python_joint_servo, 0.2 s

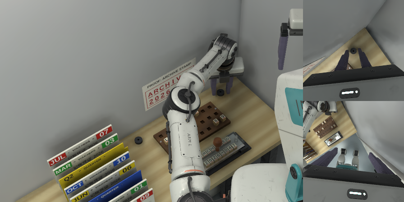R joints 145 0 -119 52 149 -107 46, 439 -32 1188, 0 0 -100, 0 -100 0, 128. L joints 95 13 -113 42 103 -70 37, 677 187 806, 18 3 -98, 16 -99 0, 38. Torso joints 268. Camera -490 200 2149, 63 13 -76, 10 -99 -9
right.servo_j([2.536, 0.006, -2.081, 0.903, 2.593, -1.869, 0.794])
right.gripper.move(0.128)
left.servo_j([1.654, 0.229, -1.970, 0.737, 1.798, -1.230, 0.649])
left.gripper.move(0.038)
torso.move(0.268)

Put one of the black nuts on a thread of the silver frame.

left.servo_j([1.628, 0.211, -1.965, 0.697, 1.793, -1.221, 0.631])
left.gripper.move(0.000)
